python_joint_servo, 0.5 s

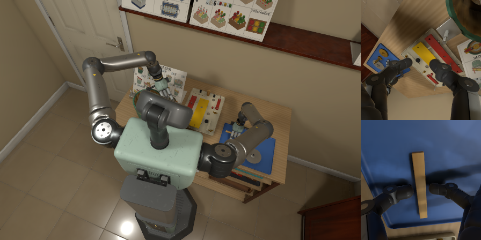R joints 69 41 -104 57 -62 3 -66, 550 -393 5, -7 1 -100, -99 10 8, 21, tips 0 -20 128, 23 99 133, 0 19 131, -23 103 129. L joints 104 38 -107 97 -66 27 8, 530 120 304, -13 -35 -93, 80 52 -31, 26, tips 0 23 145, 23 -102 129, 0 -21 146, -23 -103 129. Torso joints 920. Base. Camera -242 -132 1327, 52 10 -85, 24 -97 3
right.servo_j([1.202, 0.708, -1.817, 0.999, -1.075, 0.050, -1.145])
right.gripper.move(0.021)
right.move_thumb(0.000, -0.020, 0.128)
right.move_index(0.023, 0.099, 0.133)
right.move_middle(0.000, 0.019, 0.131)
right.move_ring(-0.023, 0.103, 0.129)
left.servo_j([1.810, 0.665, -1.859, 1.693, -1.152, 0.464, 0.134])
left.gripper.move(0.026)
left.move_thumb(0.000, 0.023, 0.145)
left.move_index(0.023, -0.102, 0.129)
left.move_middle(0.000, -0.021, 0.146)
left.move_ring(-0.023, -0.103, 0.129)
torso.move(0.920)
base.move(0.000, 0.000, 0.000)

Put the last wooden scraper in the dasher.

right.servo_j([1.205, 0.713, -1.816, 1.008, -1.081, 0.048, -1.142])
right.gripper.move(0.015)
right.move_thumb(0.000, -0.015, 0.129)
right.move_index(0.023, 0.103, 0.129)
right.move_middle(0.000, 0.014, 0.131)
right.move_ring(-0.023, 0.103, 0.128)
left.gripper.move(0.027)
left.move_index(0.023, -0.103, 0.129)
